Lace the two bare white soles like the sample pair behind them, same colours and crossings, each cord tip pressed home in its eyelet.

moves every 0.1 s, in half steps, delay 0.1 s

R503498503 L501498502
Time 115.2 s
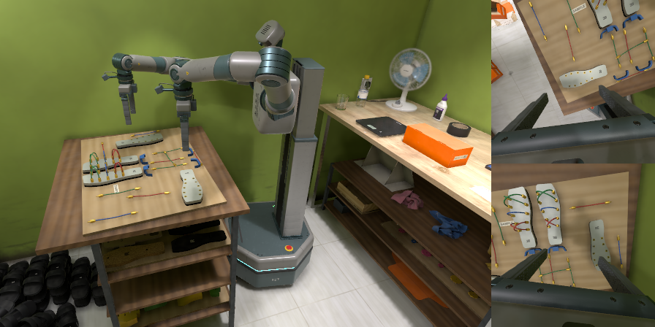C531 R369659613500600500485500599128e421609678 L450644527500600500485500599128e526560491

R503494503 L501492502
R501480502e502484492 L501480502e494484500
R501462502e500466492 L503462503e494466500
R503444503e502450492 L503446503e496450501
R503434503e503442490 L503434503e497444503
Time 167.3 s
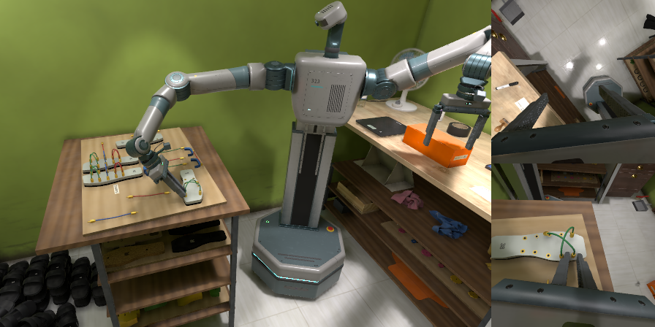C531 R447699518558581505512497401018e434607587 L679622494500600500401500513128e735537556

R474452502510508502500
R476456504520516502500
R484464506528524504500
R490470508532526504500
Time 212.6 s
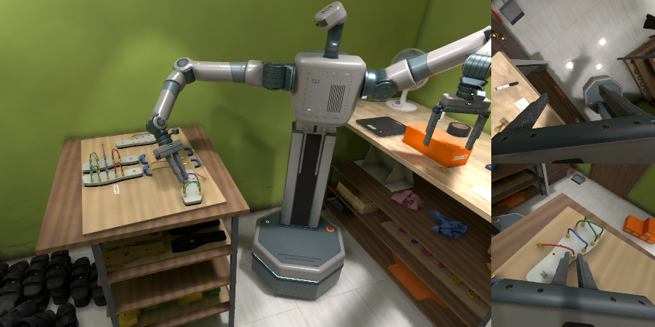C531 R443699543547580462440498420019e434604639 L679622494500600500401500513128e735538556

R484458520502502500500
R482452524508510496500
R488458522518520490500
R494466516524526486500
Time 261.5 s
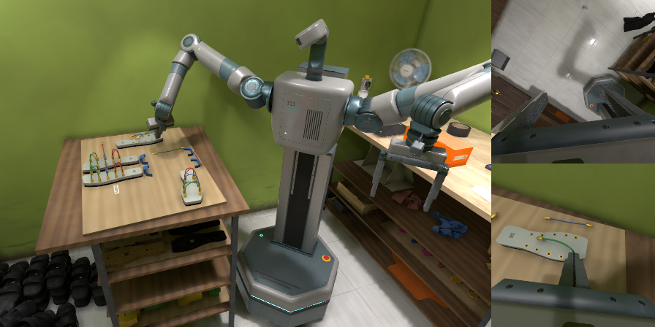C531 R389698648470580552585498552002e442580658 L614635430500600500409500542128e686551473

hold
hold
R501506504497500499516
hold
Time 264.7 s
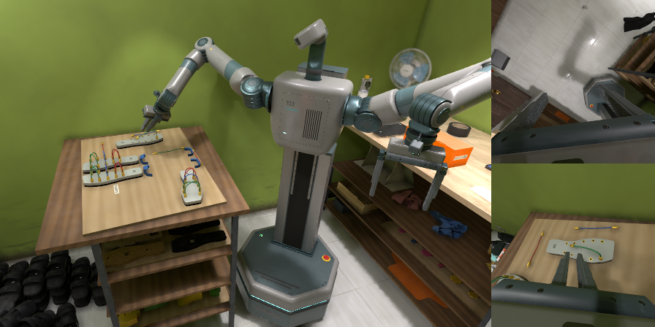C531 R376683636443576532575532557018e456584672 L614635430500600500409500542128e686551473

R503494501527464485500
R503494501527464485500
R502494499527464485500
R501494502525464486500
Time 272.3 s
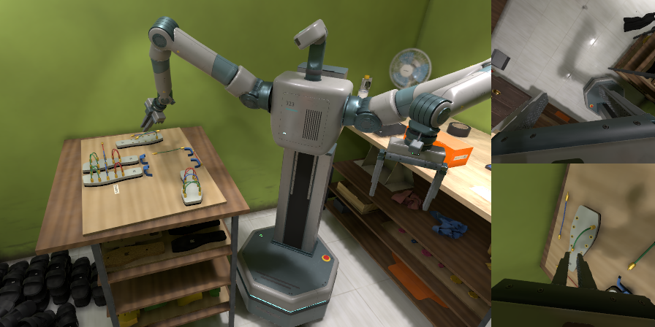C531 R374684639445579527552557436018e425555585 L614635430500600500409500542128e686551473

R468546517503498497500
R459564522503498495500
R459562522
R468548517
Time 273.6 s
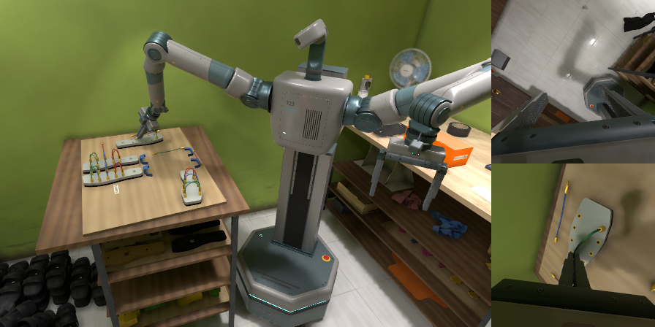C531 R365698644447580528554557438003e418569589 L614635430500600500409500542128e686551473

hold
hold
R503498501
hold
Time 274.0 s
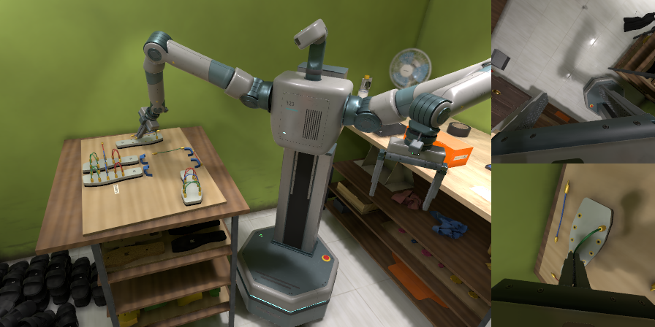C531 R365698643447580528554557438003e418569589 L614635430500600500409500542128e686550473

hold
hold
R504484505501500496500
R507474508501502491500
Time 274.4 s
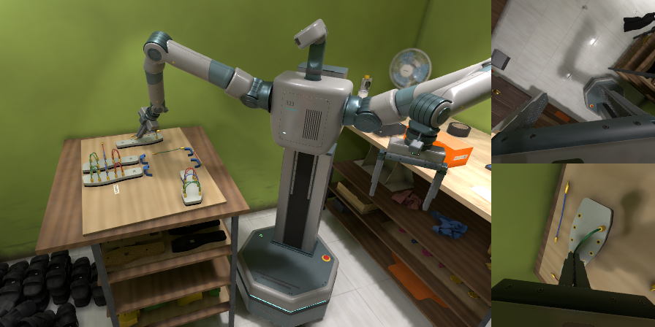C531 R365698643448580528554557438003e418568589 L614635430500600500409500542128e686551473

R508472512505504482500
R513480515508506472500
R514488517509506463500
R513490521510508459500
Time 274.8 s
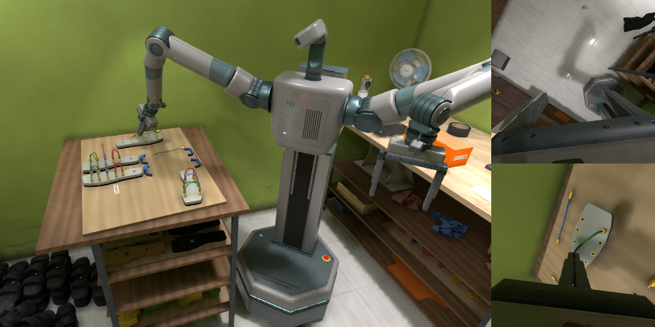C531 R366694645458585532559552439003e421563591 L614635430500600500409500542128e686551473

R514492523510510459500
R514494523509510457500
R516496522509508457500
R516496522509508457500
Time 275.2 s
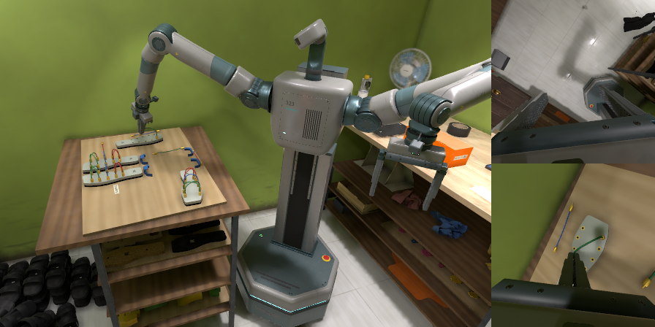C531 R368693649483591538568539438003e421563599 L614635430500600500409500542128e686551473

R516496522507510458500
R516496522507510456500
R516496522507510456500
R516496522507508456500
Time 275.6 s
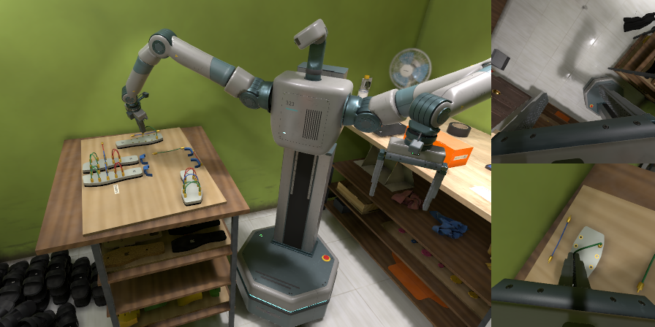C531 R370693653509590542573523435003e418572605 L614635430500600500409500542128e686551473

R513496521504508461500
R515498520503506465500
R515498520503506472500
R516500518503504478500
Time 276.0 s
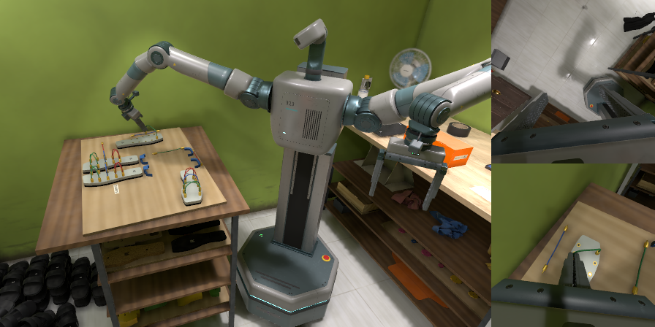C531 R372693656532584544574507433003e415585610 L614635430500600500409500542128e686551473

R513498513
R507498508500502494500
hold
hold
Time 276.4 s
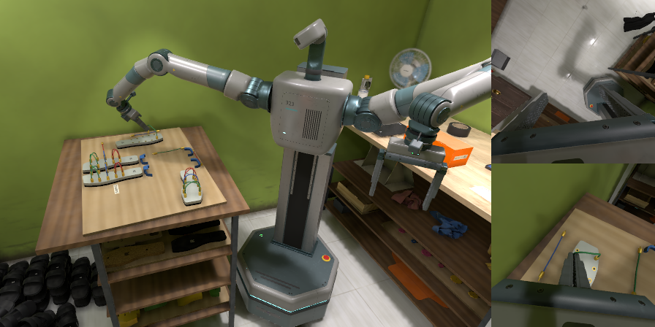C531 R373693658539581544573502431003e414589611 L614635430500600500409500542128e686551473

hold
R504502501
R504506501
R504512499
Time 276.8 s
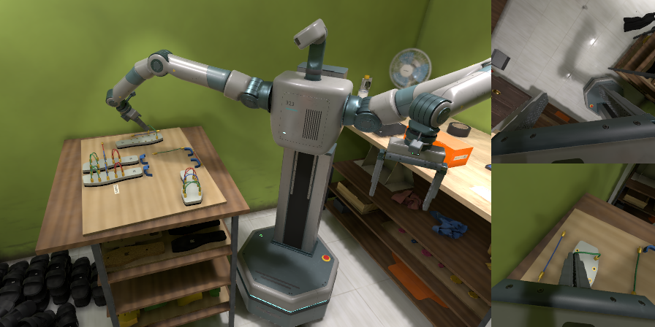C531 R373694658539581544572502431003e414590612 L614635430500600500409500542128e686551473

R502514499
R502520499503500501500
R502524499507500502500
R503532501
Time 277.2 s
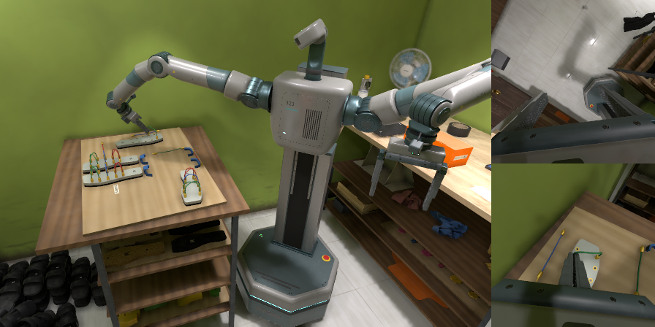C531 R373697658539580546572504431003e413592612 L614635430500600500409500542128e686551473

R502540499
R503536501
R504530501
R505520503
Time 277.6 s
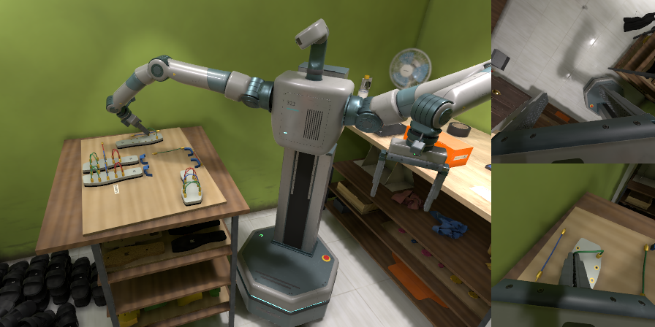C531 R373698658539578549573506432003e413596611 L615635430500600500409500542128e686550473

R503508501
R503506501
hold
hold
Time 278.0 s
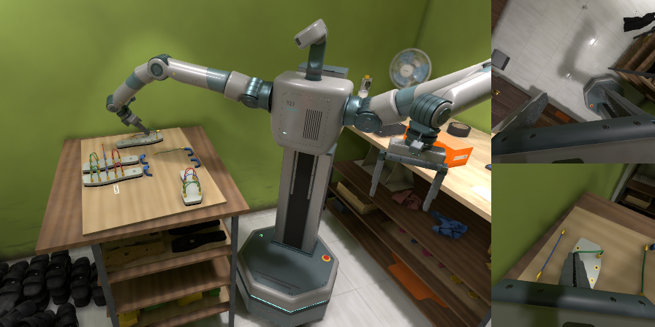C531 R373698658539579547572505431003e413594611 L614635430500600500409500542128e686551473

hold
R504508501498500501515
hold
hold
hold
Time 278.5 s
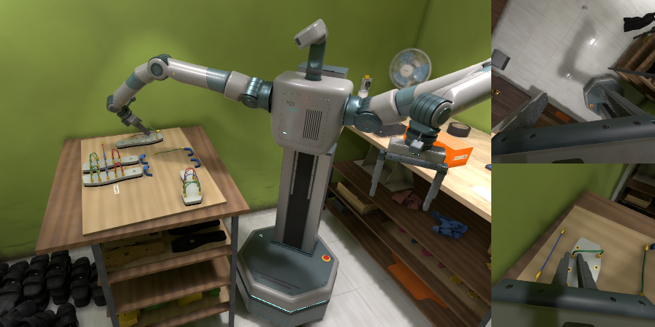C531 R373700658539579547573505431018e413594612 L614635430500600500409500542128e686551473

R500484494
R494464481
R489450472496502508500
R493450471493508519500
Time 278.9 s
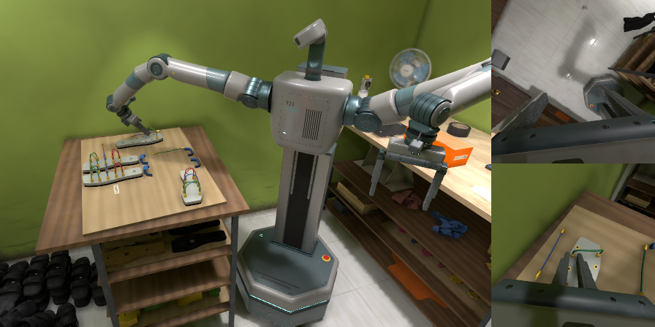C531 R373696656539579547572505431018e413591610 L614634430500600500409500542128e686551473

R499458477489514531500
R503466484486518536500
R505474490483520539500
R506480492483520539500
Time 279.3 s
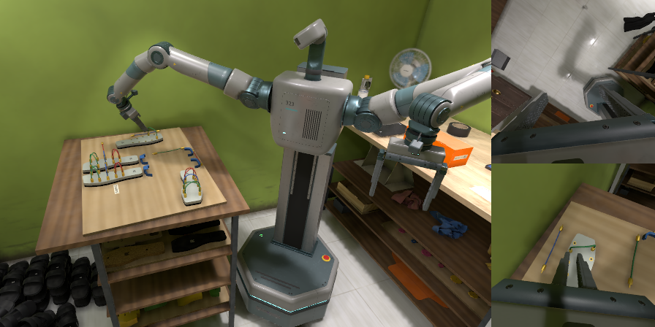C531 R372690652527588538565512425018e418574610 L614635430500600500409500542128e686551473

R506484494483522539500
R506484494483522537500
R506484494481524538500
R506484494480524536500
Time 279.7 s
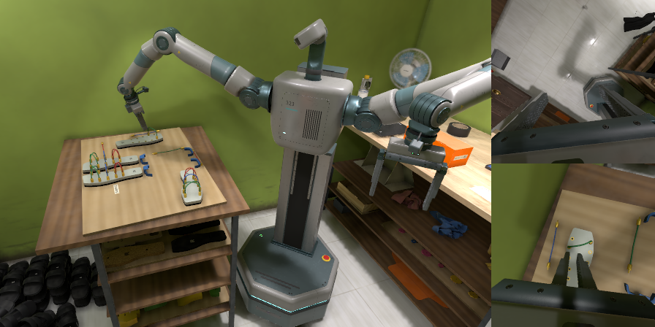C531 R372687650510596526551518416018e425562614 L614635430500600500409500542128e686550473

R509484495480524536500
R510486497482524535500
R510486497482524535500
R509486495481526533500
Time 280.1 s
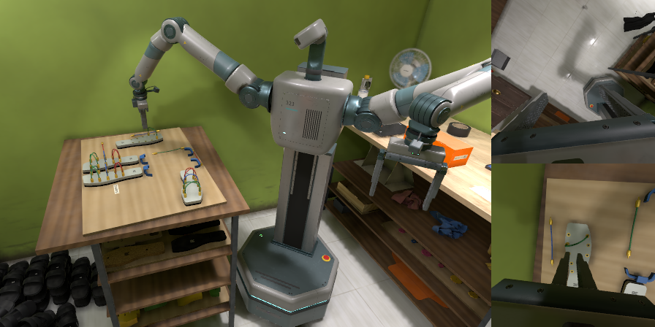C531 R373685649491599515534517408018e433553622 L614635430500600500409500542128e686550473

R509486495481526533500
R511488496481528533500
R511488496481528533500
R513488496483530533500
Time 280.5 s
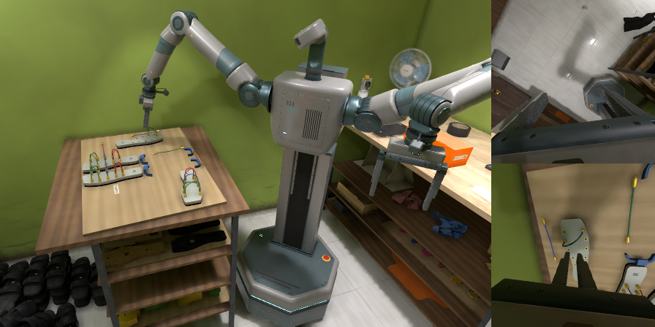C531 R375683648473596507515511402018e441548631 L614635430500600500409500542128e686550473

R514488498485530532500
R515490500487532532500
R515490500489532531500
R516490499491534530500
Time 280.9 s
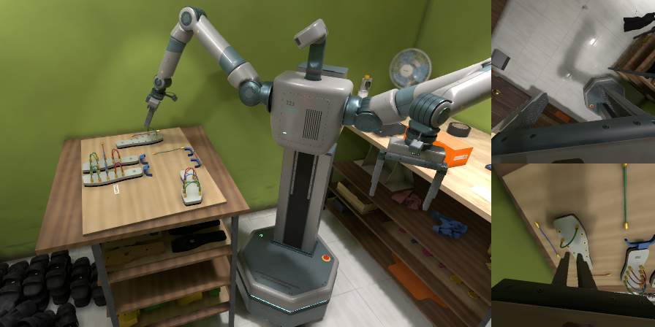C531 R377681648455589505495503400018e448547639 L614635430500600500409500542128e686550473

R517492501493536530500
R517492501496538527500
R517494501500540525500e493508498
R517494501502540525500e481510487
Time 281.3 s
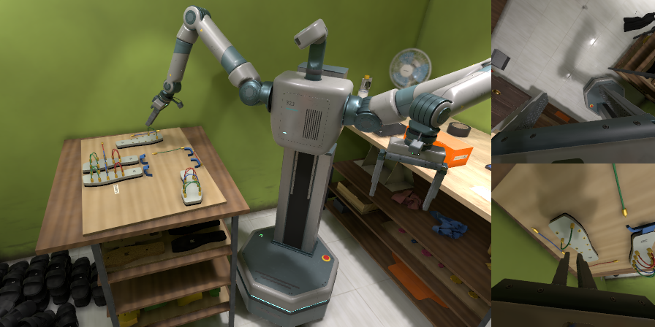C531 R379680648442581513473497404018e449547641 L614635430500600500409500542128e686551473

R520496502503542522500e472514479
R520496504506542519500e463516470
R518498503507534515500e466516473
R511498503505520509500
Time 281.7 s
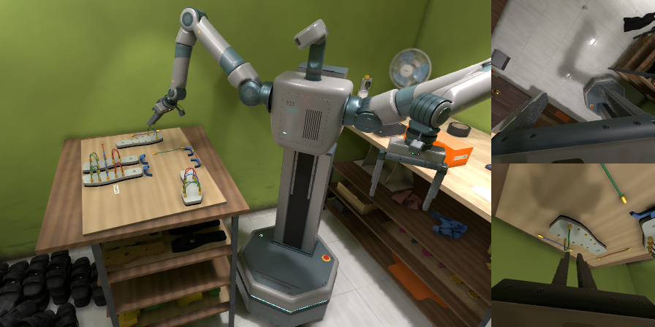C531 R382680648438572530451494413018e444550637 L614635430500600500409500542128e686551473

hold
R503498503
hold
hold
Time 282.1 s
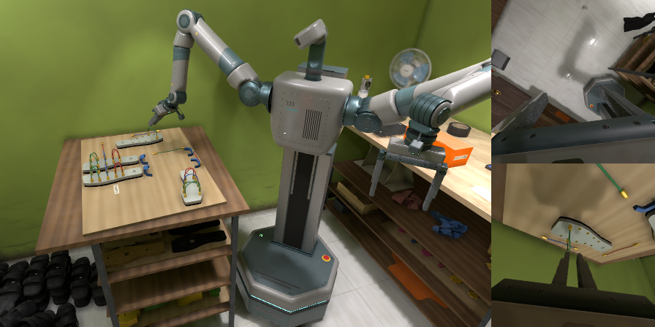C531 R383680648438570535446494416018e443550637 L614635430500600500409500542128e686551473

R508498499501516504500
R515498500505530509500
R520500498506542513500
R523502499506544513500
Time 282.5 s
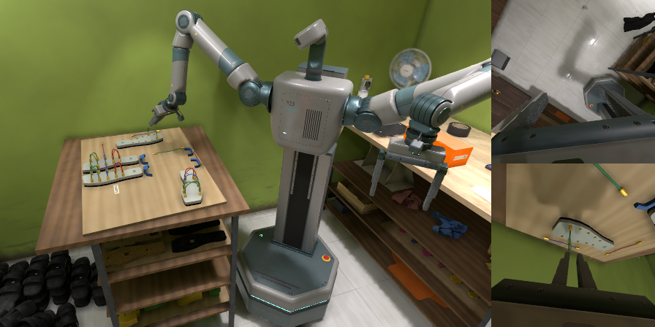C531 R385679648440568543437493422018e439552633 L614635430500600500409500542128e686551473

R524504496506546511500
R526506496502546508500
R525506492502546506500
R524506490500548506500
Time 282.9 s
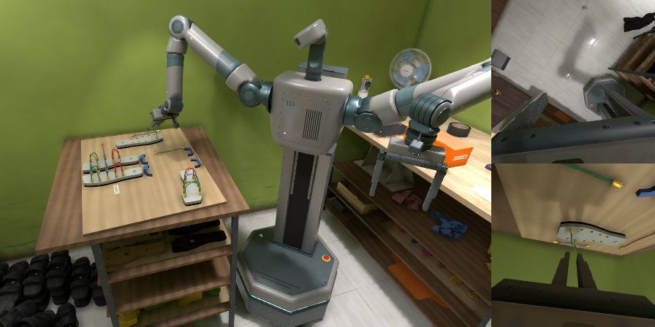C531 R388681647450563560419491443018e433558630 L614635430500600500409500542128e686551473

R525508488497548505500
R527508485496546506500
R526510483495546504500
R524510482494546502500
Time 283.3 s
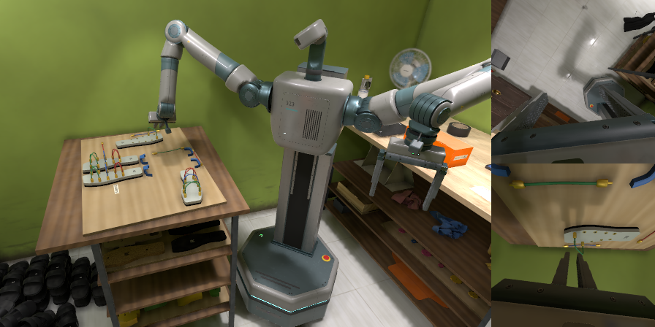C531 R393682644467562571406487468018e430563629 L614635430500600500409500542128e686551473

R524510482492546501500e489530510
R523510480491546499500
R523510480491546499500
R522510478491546499500
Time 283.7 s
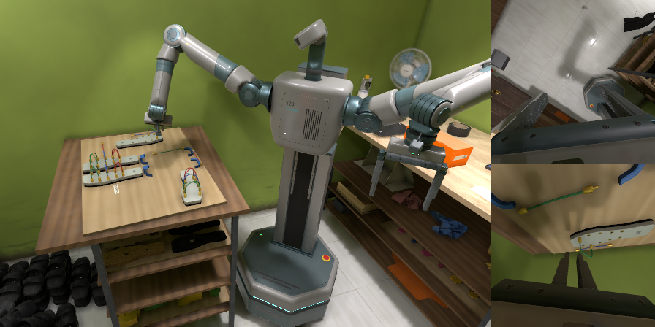C531 R396684641488566574401486496018e428569630 L614635430500600500409500542128e686551473

R522510476492546496500
R522510476492546496500
R522510476494546496500
R522510476494546494500
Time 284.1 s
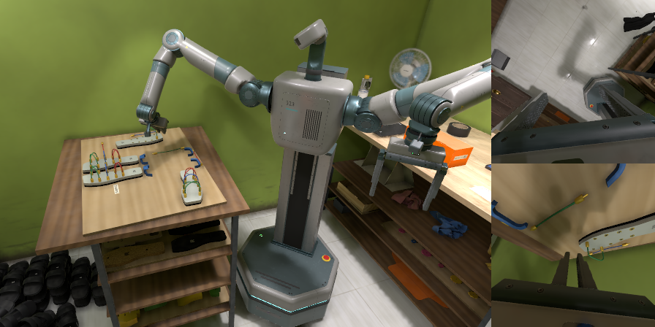C531 R400686637510569572404489525018e426574631 L614635430500600500409500542128e686551473

R522510476496546493500
R521510474497546490500
R521510474499546490500
R521510474501546489500
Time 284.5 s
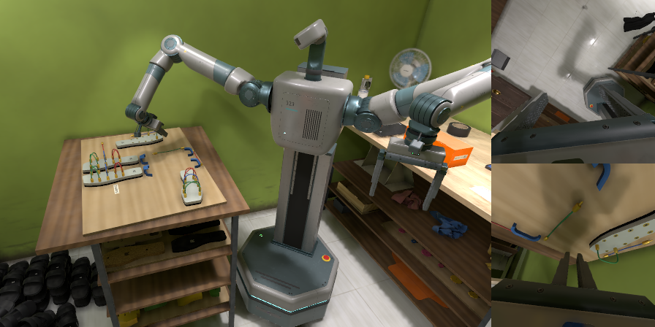C531 R403688632533570564414494551018e423581631 L614635430500600500409500542128e686551473

R522510476503546489500
R522512476504544486500
R523514474506542486500
R523514474508540485500
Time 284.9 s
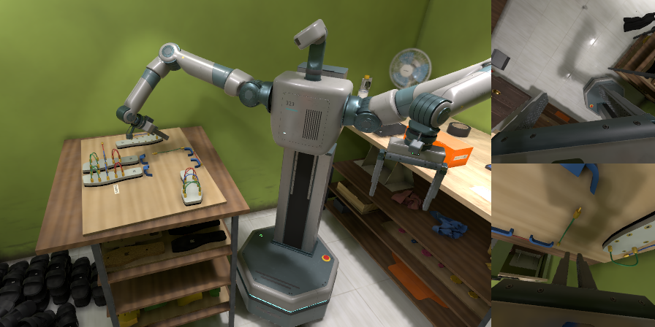C531 R407691628554565553431499573018e420591630 L614635430500600500409500542128e686551473

R525518473508534487500
R526522475506528487500
R520518483504516492500
hold
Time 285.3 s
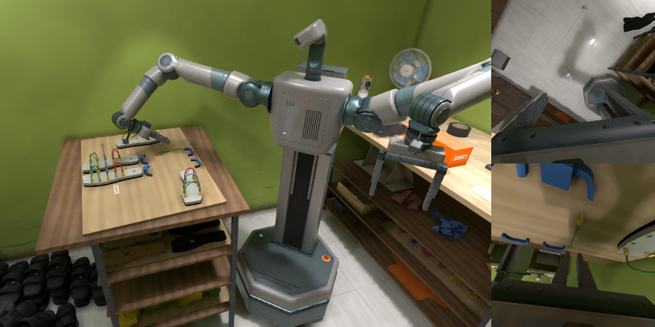C531 R411694623569558543447501585018e418600629 L614635430500600500409500542128e686551473

R506500498502502499500
hold
hold
R519516515503502495500
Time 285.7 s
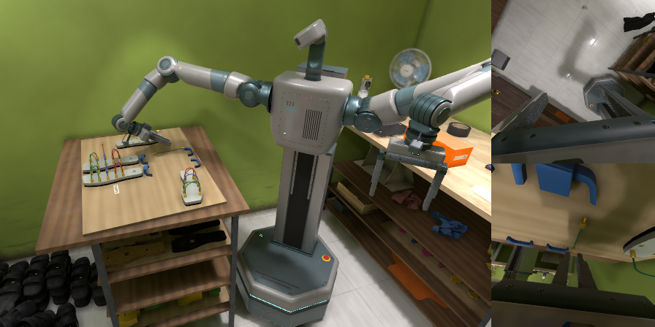C531 R411695622571557542449500586018e418601629 L614635430500600500409500542128e686551473

R539536529505506490500
R554546537506506487500
R556542537505506490500
R549530528
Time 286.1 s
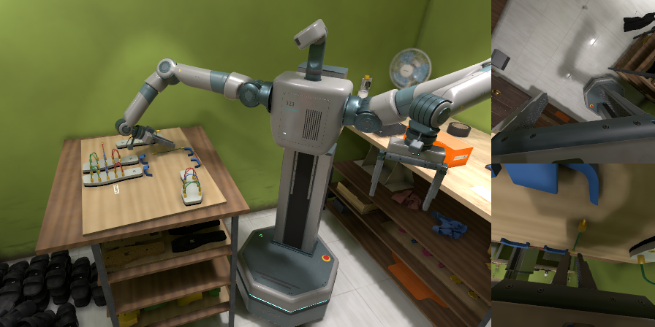C531 R417701627575552541451500587018e418605629 L614635430500600500409500542128e686551473

R538520519
R523510512
hold
hold
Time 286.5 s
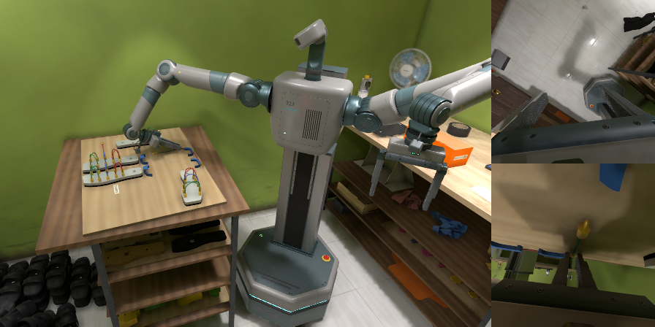C531 R423705630576550541452500588018e418604629 L614635430500600500409500542128e686551473

hold
R503498501500500500482
hold
hold
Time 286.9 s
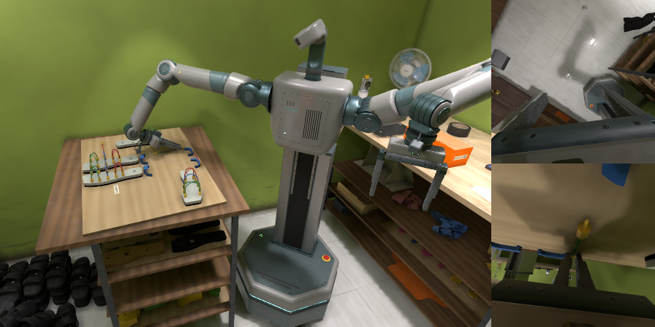C531 R423705630576550541452500588002e418604629 L614635430500600500409500542128e686551473

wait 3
R502474499499500503500
R501448502496500508500
R497422503491500518500
R497410505488500527500
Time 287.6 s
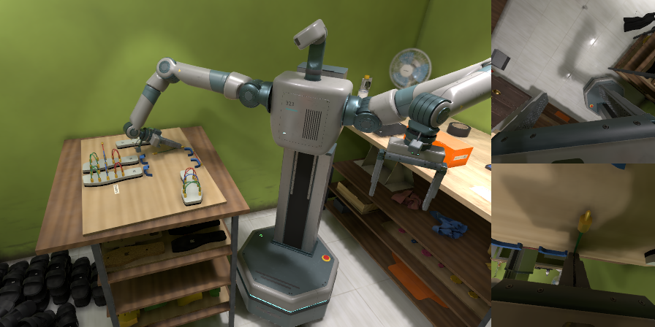C531 R423700630575552541452500588002e419595630 L614634430500600500409500542128e686551473

R496406508486500536500
R493408511490498541500
R489418512499500542500
R483428514506500544500
